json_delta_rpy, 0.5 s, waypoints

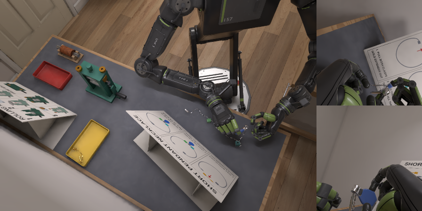R 515 -72 954, 76 43 -48, 58 -12 80, 12, tips 18 28 107, 18 64 107, 7 45 63, -10 43 56, -22 42 51. L 489 -26 945, -8 -100 -3, -88 6 47, 6, tips 17 -32 107, 18 -62 108, 7 -43 74, -10 -40 66, -22 -40 59. Base. Camera 778 -302 1871, -43 -7 -90, 10 99 -12

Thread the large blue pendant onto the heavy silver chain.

{"right": {"position": {"x": -0.1, "y": 0.1, "z": 0.1}, "grip": 0.00, "thumb": {"thumb_x": -0.8, "thumb_y": 5.7, "thumb_z": -2.9}, "index": {"index_x": 1.1, "index_y": -7.6, "index_z": -3.3}, "ring": {"ring_x": -0.1, "ring_y": 0.2, "ring_z": -0.3}, "little": {"little_x": 0.3, "little_y": 0.0, "little_z": 0.0}}, "left": {"position": {"x": 1.1, "y": -1.1, "z": 1.0}, "thumb": {"thumb_x": 0.0, "thumb_y": -0.1, "thumb_z": -0.1}, "index": {"index_x": 0.0, "index_y": 0.0, "index_z": -0.1}, "middle": {"middle_x": 0.0, "middle_y": -0.1, "middle_z": 0.2}, "ring": {"ring_x": 0.0, "ring_y": -0.1, "ring_z": -0.5}, "little": {"little_x": 0.6, "little_y": -0.1, "little_z": -0.5}}}
